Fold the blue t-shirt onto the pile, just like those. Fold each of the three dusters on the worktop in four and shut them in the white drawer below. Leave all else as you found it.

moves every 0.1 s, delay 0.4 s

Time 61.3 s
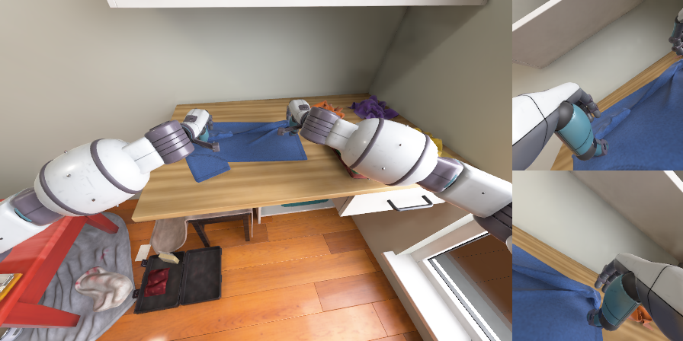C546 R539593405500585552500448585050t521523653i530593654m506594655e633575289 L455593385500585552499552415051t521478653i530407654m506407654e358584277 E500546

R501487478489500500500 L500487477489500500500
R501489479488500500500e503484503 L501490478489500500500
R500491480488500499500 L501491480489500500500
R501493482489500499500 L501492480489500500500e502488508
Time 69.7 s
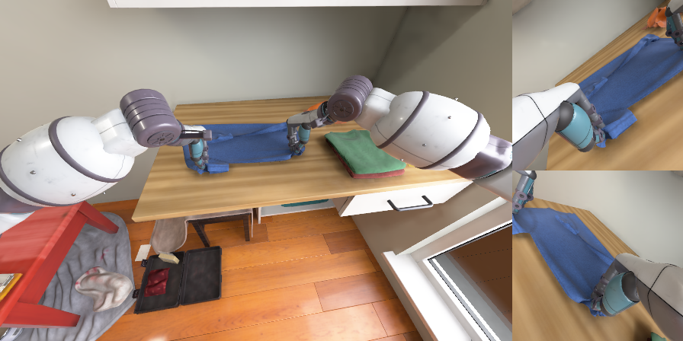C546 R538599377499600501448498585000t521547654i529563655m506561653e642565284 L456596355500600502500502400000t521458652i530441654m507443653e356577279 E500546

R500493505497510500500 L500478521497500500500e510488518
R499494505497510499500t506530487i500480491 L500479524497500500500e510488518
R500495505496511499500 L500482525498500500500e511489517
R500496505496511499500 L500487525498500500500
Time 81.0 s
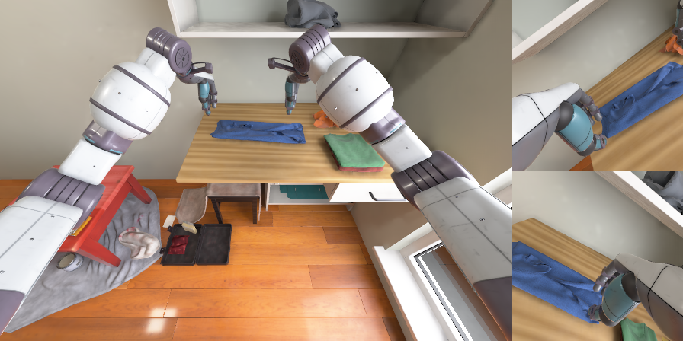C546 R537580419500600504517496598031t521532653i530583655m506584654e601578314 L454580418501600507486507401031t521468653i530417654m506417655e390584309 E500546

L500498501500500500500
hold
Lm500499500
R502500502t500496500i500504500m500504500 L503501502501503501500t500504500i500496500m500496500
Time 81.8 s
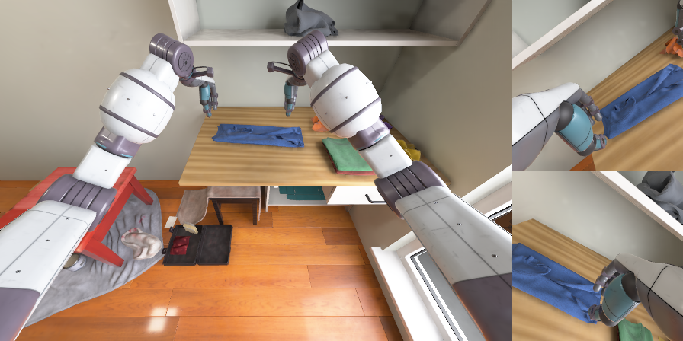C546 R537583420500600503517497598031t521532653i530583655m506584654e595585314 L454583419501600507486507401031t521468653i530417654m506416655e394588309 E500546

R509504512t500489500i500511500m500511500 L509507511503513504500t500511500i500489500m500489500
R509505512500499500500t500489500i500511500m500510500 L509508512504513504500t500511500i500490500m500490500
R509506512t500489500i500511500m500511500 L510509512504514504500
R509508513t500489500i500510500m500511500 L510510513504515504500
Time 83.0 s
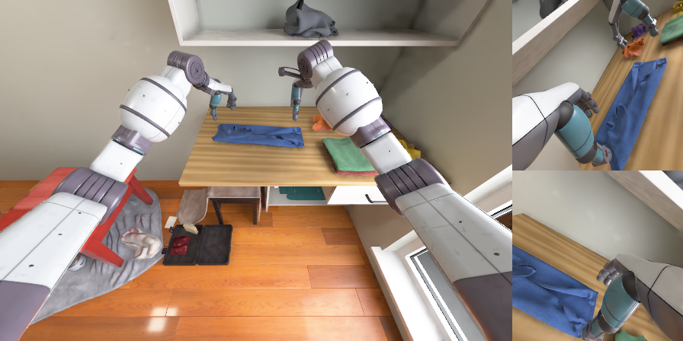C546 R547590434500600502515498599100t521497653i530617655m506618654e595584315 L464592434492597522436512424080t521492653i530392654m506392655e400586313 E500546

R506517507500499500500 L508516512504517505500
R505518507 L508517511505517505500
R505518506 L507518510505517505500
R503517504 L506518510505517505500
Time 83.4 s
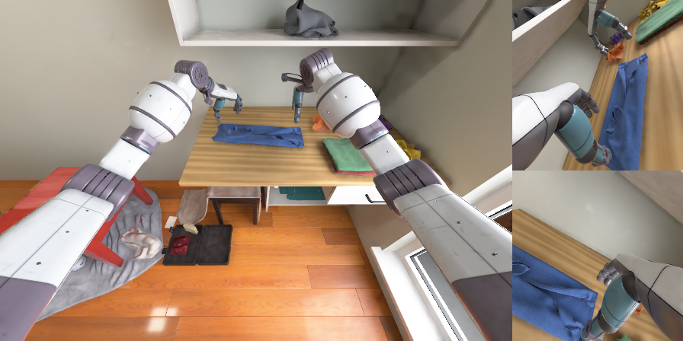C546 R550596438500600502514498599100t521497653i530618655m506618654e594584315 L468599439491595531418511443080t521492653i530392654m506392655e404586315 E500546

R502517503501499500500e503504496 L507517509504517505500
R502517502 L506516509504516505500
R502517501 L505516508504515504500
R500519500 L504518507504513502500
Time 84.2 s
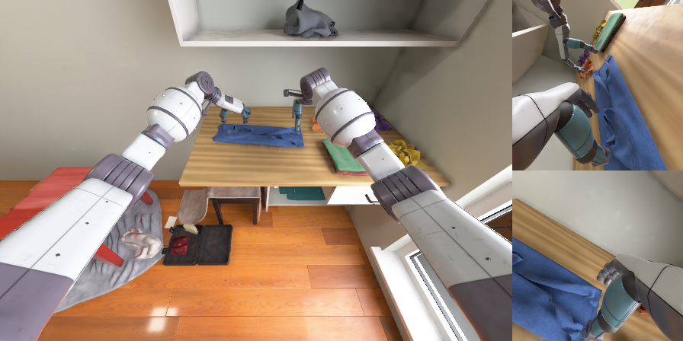C546 R553611442500600502513498599100t521497653i530618655m506618654e594589313 L474613449496589546401502489080t521492653i530392654m506392655e415583321 E500546

R501520500 L502517505502506498500
R500518500 L502515505502505498500
R499517500 L502514503502505499500
R499511500 L501509502
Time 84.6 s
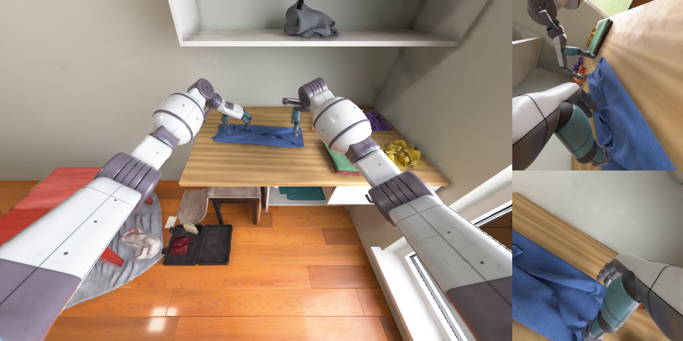C546 R553619442500600502513498599100t521497653i530618655m506618654e593592311 L475620451504586550400503502080t521492653i530392654m506392655e420583322 E500546

L500504501501501500500
hold
hold
hold
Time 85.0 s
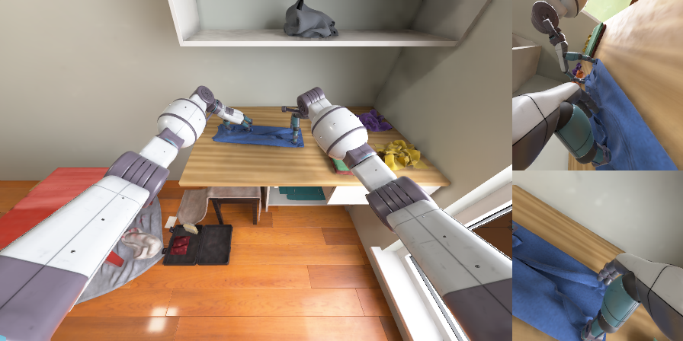C546 R553627442500600502513498599100t521497653i530618655m506618654e593595310 L477627453510585552401506510080t521492653i530392654m506392655e425583323 E500546

R500501500
R500502500 L500502501
R500503500 L500503502
R500503500
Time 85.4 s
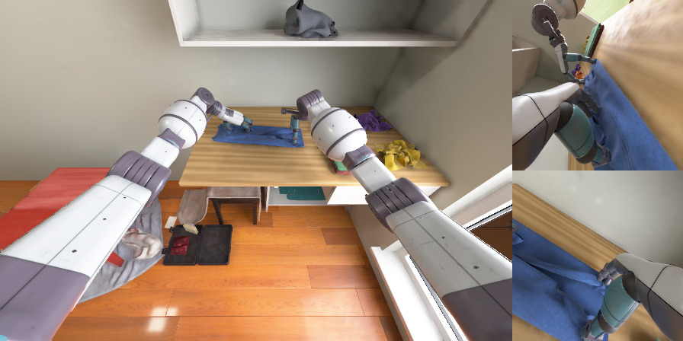C546 R553628442500600502513498599100t521497653i530618655m506618654e592596310 L477628454511584552401506511080t521492653i530392654m506392655e426583323 E500546

R500504500 L501502502
R500504500
R500504500 L500503502
R500503500 L500502502
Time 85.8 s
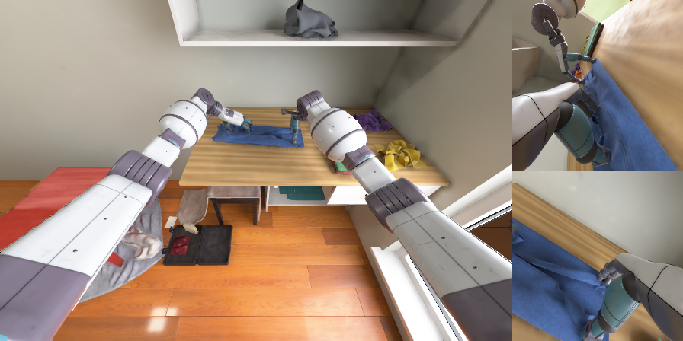C546 R553629442500600502513498599100t521497653i530618655m506618654e592596310 L477628454511585552401506511080t521492653i530392654m506392655e427583323 E500546

R500503500t500502500m500499500 L500502501
Rt501506501i499497500m500497500
Rt501509501i499495500m500496500
hold
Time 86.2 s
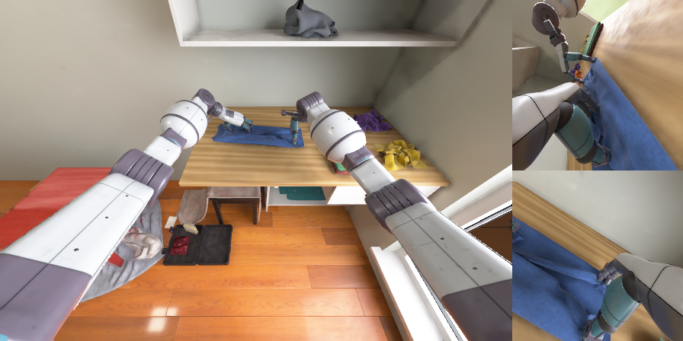C546 R553630442500600503513497599100t521497653i530618655m506618654e592597309 L477629455511584552401506511080t521492653i530392654m506392655e428582324 E500546

Rt500503500i500498500
Rm500498500
Rt500499499
Rt500499499
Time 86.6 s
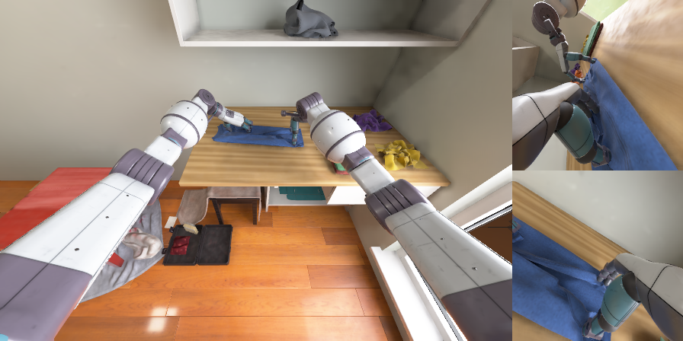C546 R553630442500600503512497599092t522503654i529615655m506616654e592597309 L477630455511584552401506511080t521492653i530392654m506392655e428582324 E500546

hold
Rm500498500
L500501501
R500502500m500498500 L501502501
R500503500i500499500 L501502502
L501503502
R500503500
R500504500 L501503501
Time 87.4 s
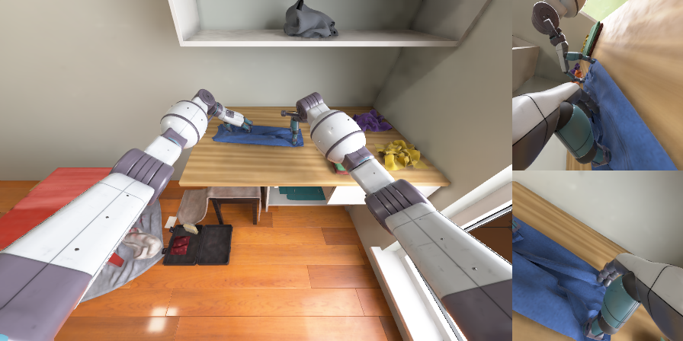C546 R553630442500600503512497599090t522503653i529614655m506614654e592597309 L477630455511584552401506511080t521492653i530392654m506392655e428582324 E500546

L500503501
L501503501
L501503501
Lt501500500i499499501
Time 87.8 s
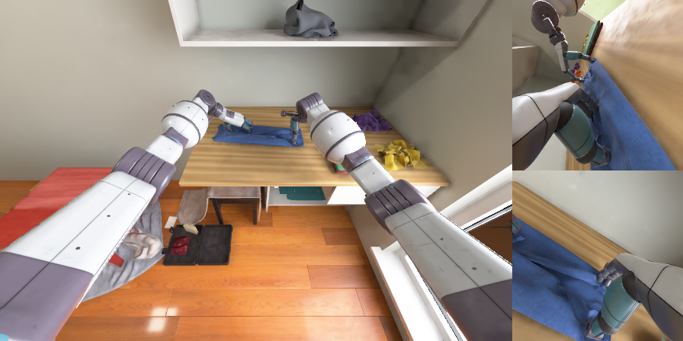C546 R553631442500600503513497599090t522503653i529614655m506613654e592597309 L477630456511584552401506511080t521492653i530392654m506392655e430581325 E500546

R500504500 L500503501
hold
hold
hold
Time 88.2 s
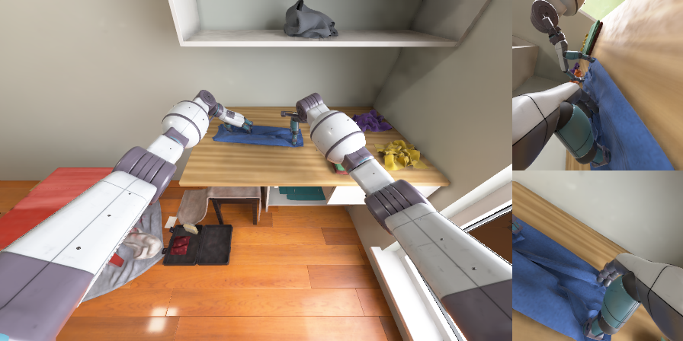C546 R553631442500600503513497599090t522503653i529614655m506613654e592597309 L477631456511584553401506511080t521493653i530392654m506392655e430581325 E500546

R501504502498498500500 L500503498498499499500t502500500i500500499
R501504504497496499500 L500503495497497499500
R501504506498494498500 L499504493497495499500
R500503506499493498500i500499500m500499501 L499505492498494500500
R501503507499493498500 L499506490497494500500i501500500
R500504507499493498500t499501500 L499506489497493499500t504500501
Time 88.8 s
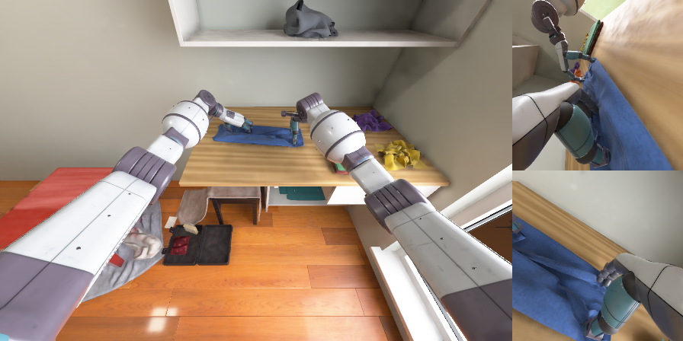C546 R553631443501600502511498599089t522503653i529613655m506613654e592597310 L477631456510585552401506510080t520493653i529392655m506392655e430581325 E500546

R500504508500492498500 L499507488497492499500t505500501
R499503508500491497500 L499508488497492500500t506500501
R499503509500491497500t500501500i501500500m500501500 L500509487496491499500t507500501
R498503509500491497500 L500509486496491499500t508500501
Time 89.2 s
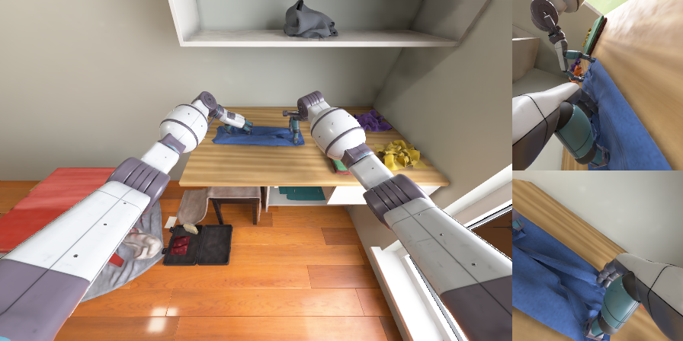C546 R554631445504600501501499600087t522503653i529612655m506610654e591594312 L477631452506587550400506501080t519492653i530392654m506392655e425587322 E500546

R498504509500491497500 L500510484496491499500t509500501i501501501
R497503510500490497500t500501500m500499500 L500511484495490499500t511500501
R496503510501489497500 L500512484495490498500t507501500i501503500m500501499
R495504510501489496500i500499500 L501512483495489498500t505496500i500506500m500503500
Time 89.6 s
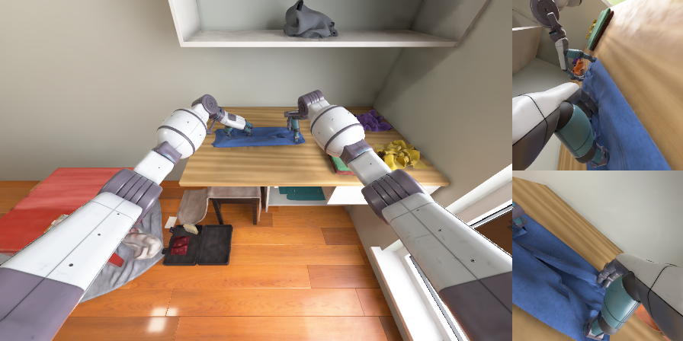C546 R553631448508600503489498599087t522504653i530612655m506610654e589592314 L477632447500588547401506489080t517492653i530391654m506392655e418593317 E500546

R495504510501489496500t500501500 L501512482495489498500t505489500i500510500m500504500
R494503510501489496500 L502512481495489498500t506487500i501511500m500505500
R493503510502489497500t500502500 L502512481495489499500t507492501i502508500m500504500
R492504510502489497500 L503513481495489499500i502507500m500505500
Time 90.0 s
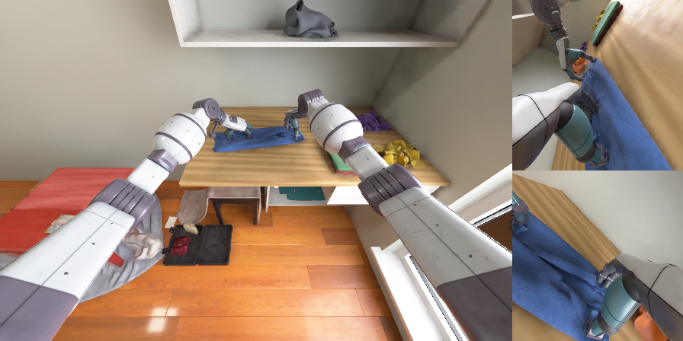C546 R552631452512599505475498597086t522504653i530611655m506609654e587589316 L477632440494590543403506475079t516492653i529392655m506393654e413598313 E500546

R492504509502488496500 L503513480494488498500t507500500i502507500m500504500
R491504509502488496500i500499500 L503513480494488498500m500504500
R490504509502488496500m500499500 L504513480494488498500
R489504509502488497500 L505513480494488499500m500502500
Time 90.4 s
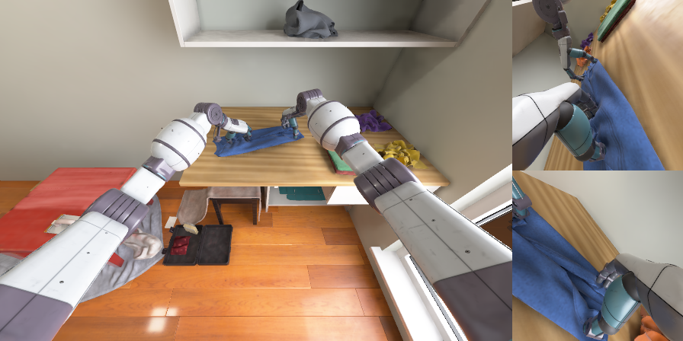C546 R550631456516598510460497592084t522505653i530610655m506609654e584586319 L478632432490592537408506460062t515481653i528398654m506398654e408602308 E500546

R488505508503488497500 L505513480495488499500t506502501
R488505508503488497500t500502500 L505512480495488498500
R487505507503488497500 L506512480494488498500m500501500
R486504506503488497500 L506512480494488498500
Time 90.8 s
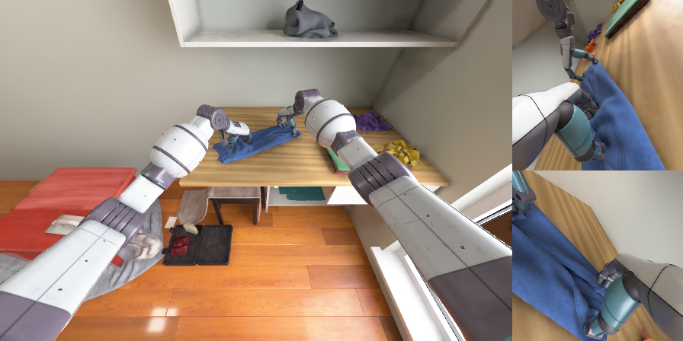C546 R546631459519597516445497583083t522505653i529609655m506608654e580583321 L480632424487595530417506445058t515480652i528400654m506403654e406607304 E500546

R486505505503488497500i501500500m500499500 L507511480495488498500
R486505505503488497500 L507511480495488498500
R485505504503488497500 L508510481496488497500
R485505504503488498500 L508509482496488497500t506502501
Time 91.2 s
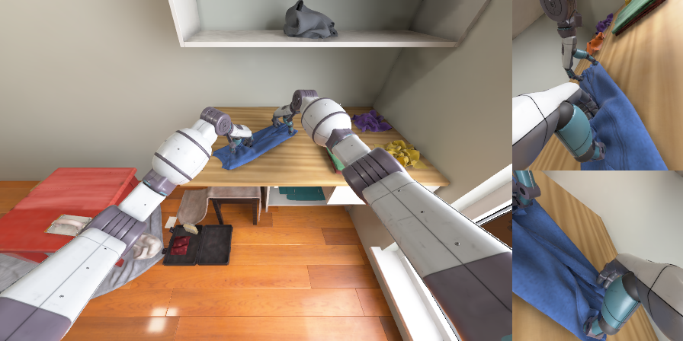C546 R541631462520595523431496573082t521506653i529609655m506608654e575581323 L482632416486596523427505432058t515480652i529400654m506404654e406611301 E500546

R485505503504488498500t500502500 L509509482496488497500
R484506502504489498500 L509509483496488498500
R484506501504489498500i500499500m500499500 L509509483496488497500
R484506501503489498500 L509508484496489497500
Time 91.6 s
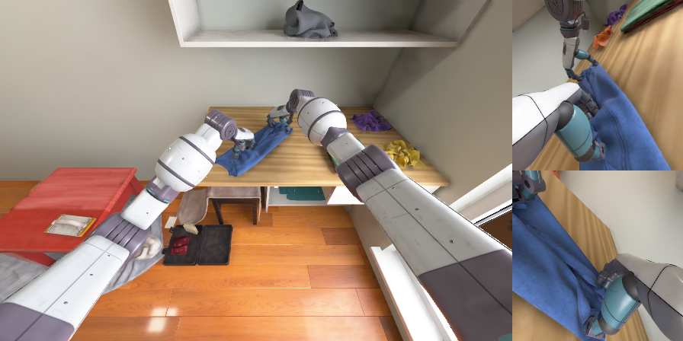C546 R535631463519593531420496560081t521506653i530608655m506607654e571580324 L485632408487598516440505420058t515480652i529401654m506404654e407615298 E500546

R484506500503489498500 L509507485497489497500
R484506499503489499500t501502500m500499500 L510507486497489497500
R484506499503490499500 L509507486498490497500
R485507498503490499500i501500500m500499500 L509506487498490498500
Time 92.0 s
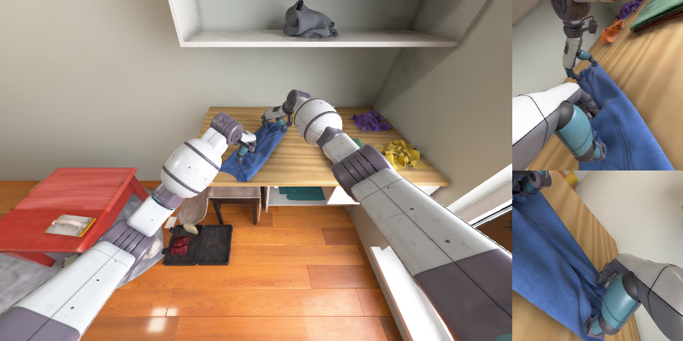C546 R529631464516590540411495546080t521507653i529607655m506607654e568580324 L489632401489599510455504411058t517481652i530401655m506404654e411619295 E500546

R484506497503490499500t501502501m500499500 L509506487498490498500
R485507497503491499500 L509506488498490497500
R486507497503491499500t501503500i501500500m500499500 L508505489498491497500
R486507496502491500500 L508505490498491498500
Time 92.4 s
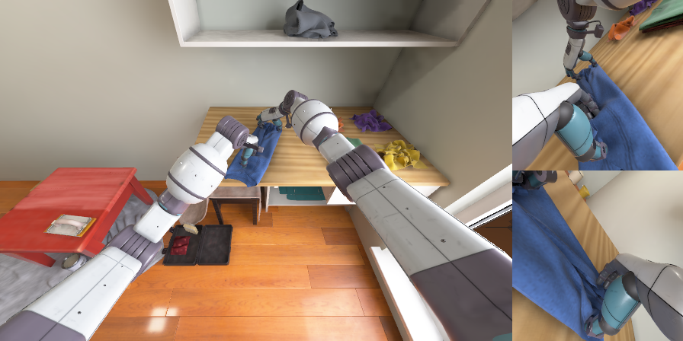C546 R522631464511588546405495532078t520508653i529606654m506606654e565580325 L492632395492599506468504405058t518481653i530402655m506404654e414623293 E500546

R486507496502492500500t502502500 L508505491498492498500
R487507496502492499500t502502500i501500500m500499500 L508505491499492498500
R488507496502492499500 L507505492499493498500
R488507496502493500500 L507505492498493498500
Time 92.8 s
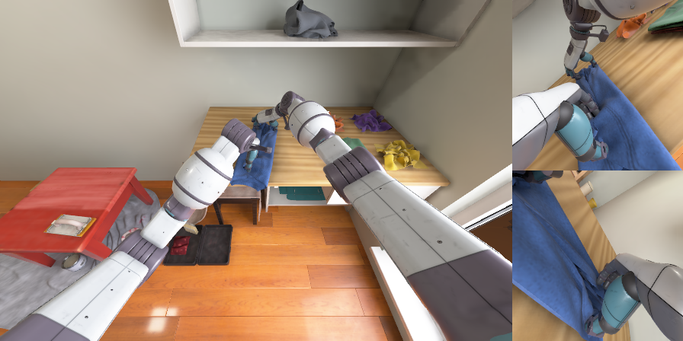C546 R516631463505585552402495519076t520509653i529605654m506605654e563582324 L496631391496600504481503402059t519482653i530402655m506403654e419627291 E500546

R490507496502494500500t502502501i501500501m500499500 L506504494498493498500
R491507497501494500500 L505504494499494498500
R494507498m500499500 L504504496
Ri501501500
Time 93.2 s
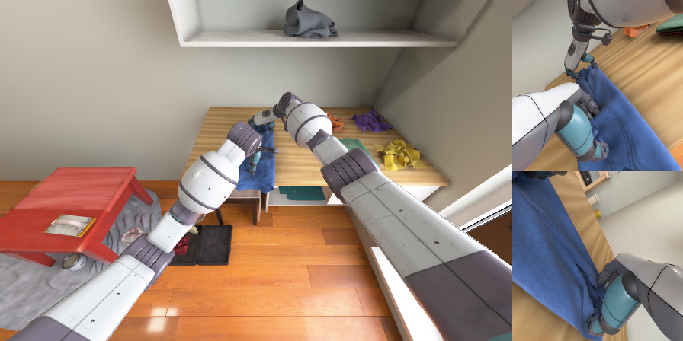C546 R511631461499583555400494508074t520510653i529604654m506604654e561583324 L499631387499600503492503400059t520482653i530403655m506403654e423629289 E500546

hold
Rt502502500
hold
Lt501501500m500501500
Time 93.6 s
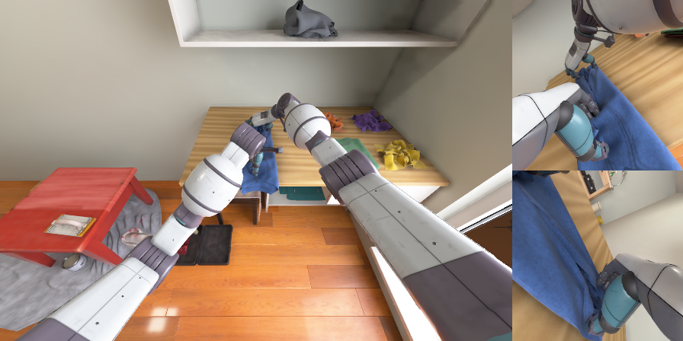C546 R507631460496582557400494501073t519510653i529603655m506603654e560583324 L501631385501600502499502400059t520482653i530403655m506403654e426631288 E500546

Rt502496501i501507501m500505501 Lt501504500i500497500m500497500
Rt502488500i501514500m500513500 Lt501509500i500491500m500491500
R500507501500500499500t502485500i501516500m500517500 Lt501511500i500488500m500488500
Rt503486499i501514499 L500504500499499500500t501510500i500490500m500489500
Rt504489499i502509499 Lt501508500i500493500m500492500
Rt504493499i502506499 L500504501499500500500t501506500i500495500m500493501
Rt504495500 Lt501505500
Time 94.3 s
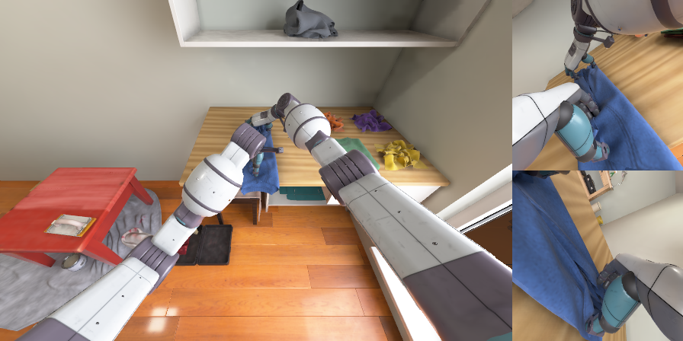C546 R507631460495582556400494501082t519507654i529609655m506609655e560584324 L501631385501600502499502400065t521485653i530400655m506400654e426631288 E500546

R500505500t504497500i502502500 Lm500495501
Rt505499500 L500503501t500503500i500499500
R501505500t503502501i501497501 L500502501i500500499
R501504500t502509502i500493502m500498500 Li500498500
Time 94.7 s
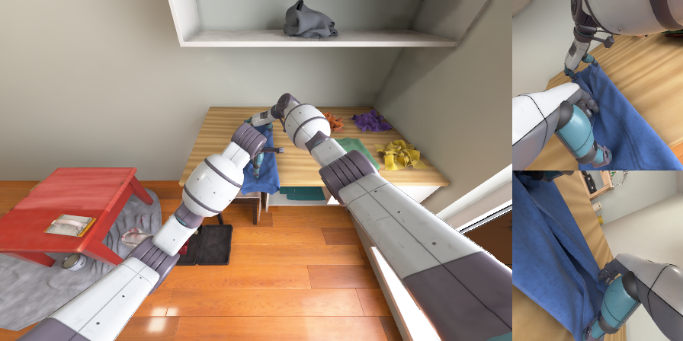C546 R507631460496582557400494501109t519493653i529623654m506621655e560584324 L501631385501600502499502400083t521494653i530389655m506391654e426631288 E500546

Rt502514503i500490502m500497500 Lt500495500i500502500m500501500
Rt502516503i500488502m500496500 L500502501t500490500i500506501m500504500
Ri500491501 Lt500486500i500509501m500505500
Rt502505500i501495500 Li500507500m500506500
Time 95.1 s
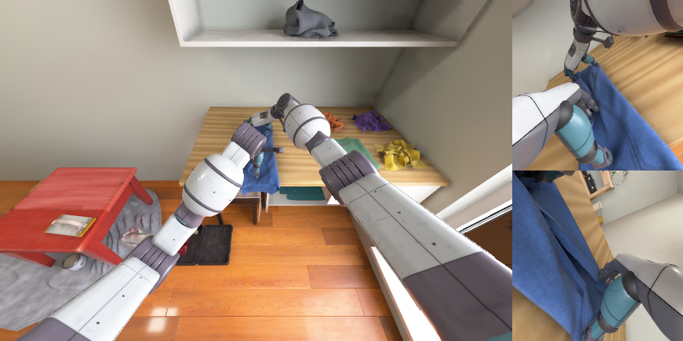C546 R507631459496582557400494501111t520491653i530625654m506621655e560584324 L501631385500600502499502400087t522496653i530388654m506390654e426631288 E500546

Rt502499499i501499500 Lt500495500m500505500
Rt502496499i501501500 L500502500i500503500m500505500
R501504500t502496499 Li500502500m500505500
Rt502496499 Lt500501500
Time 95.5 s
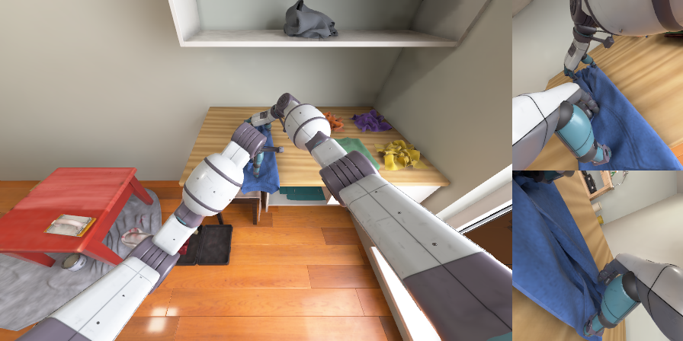C546 R507631459496582557400494501091t520505656i529615656m506617655e561584323 L501631385501600502499502400074t522487653i530393655m506392654e427631288 E500546

Rt502496499i501501499
hold
R501503500 L499500500m500502500
R501498500i501499500m500499500 L499496500
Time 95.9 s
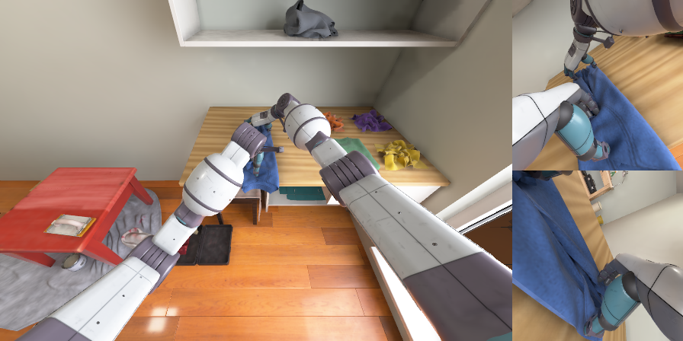C546 R507631459496582557400494501093t520503654i529615656m506617655e561584323 L501631385501600502499502400065t522482653i530397655m506397654e427631288 E500546

R501494500 L500492500
R501489501 L500488500
R501487500 L500486500m500501500
R501485500i500501500m500501500 L499485500t500502500i500501500m500499500
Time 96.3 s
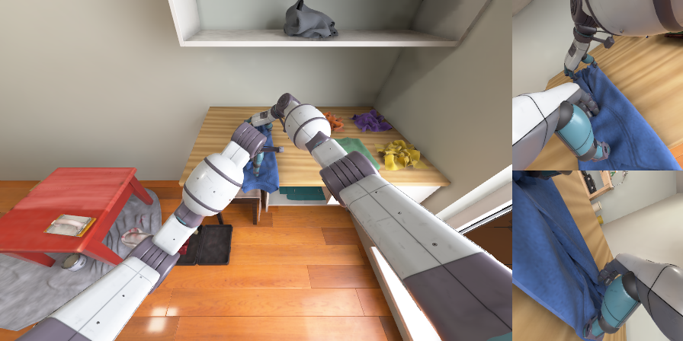C546 R507631459496582557400494501096t520500653i529616654m506617655e561584323 L501631385501600502499502400065t522483653i530397655m506399654e426631288 E500546

R501485500t500496500i500505500m500504500 L499485500t500505500i500498500m500495500
R501484501500500501500t500495500i500506500m500505500 L498485500t500508500i500494500m500492500
R502484499499502501500i500504500 L497486499501501499500t500508500i500493500m500492500
R504482496497508502500 L493486498503503498500t500506500
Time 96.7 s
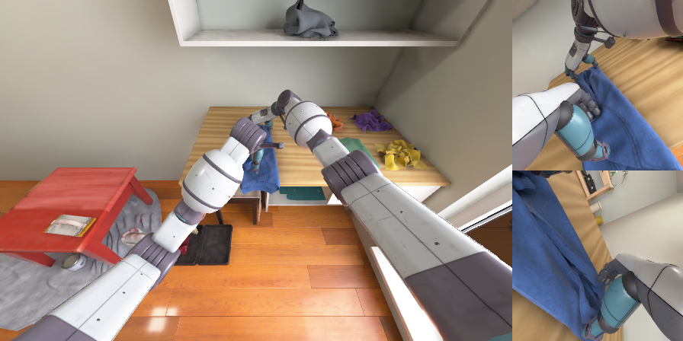C546 R508627459496582557400495501096t521500653i530615655m506616655e562583323 L501626384501600501499501400064t522483653i530398655m506400654e427629289 E500546

R507480492496513503500 L488486495505504498500
R511479485495515504500 L483486491506504497500m500499500
R514479478495515504500 L479486488506505497500
R518479472495515504500 L474486487506505496500e468504483
